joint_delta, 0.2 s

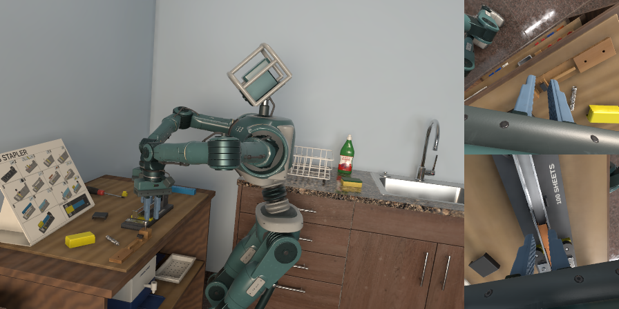R joints 99 4 -110 82 -78 72 2, 450 43 85, 0 0 -100, -96 30 0, 20. L joints 110 67 -116 118 -87 79 -12, 393 298 118, 0 0 -100, 87 49 0, 20. Torso joints 386. Base. Camera 218 1540 577, -5 -98 -19, -100 4 9

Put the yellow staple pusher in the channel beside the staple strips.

R516549497513510507560500 B500500500
